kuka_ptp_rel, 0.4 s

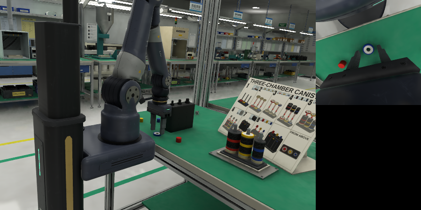R joints -9 22 134 0 24 9, 274 33 26, -1 0 -100, 0 100 0, 52. Torso joints 464. Base. Camera -428 -757 413, 64 73 -25, 76 -64 7

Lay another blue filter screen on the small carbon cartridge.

PTP_REL {A1 0.19, A2 2.78, A3 0.23, A4 0.01, A5 -3.01, A6 -0.19}
